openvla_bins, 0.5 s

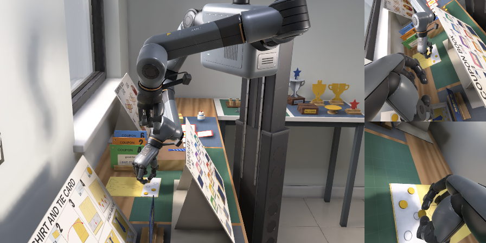R -137 230 1481, -1 94 33, -69 23 -68, 4, tips 17 30 108, 25 56 109, 6 44 65, -13 42 58. L -75 36 1085, 4 99 12, 23 11 -97, 10, tips 17 -28 107, 26 -65 109, 6 -44 74, -13 -40 67. Base. Camera 717, 1 -95 -32

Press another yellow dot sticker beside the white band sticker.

127 141 132 128 128 128 1 128 128 128 128 128 128 128 128 128 128 128 128 128 128 128 128 128 128 28 128 128 128 128 128 128 128 128 128 128 128 128 128 128 128
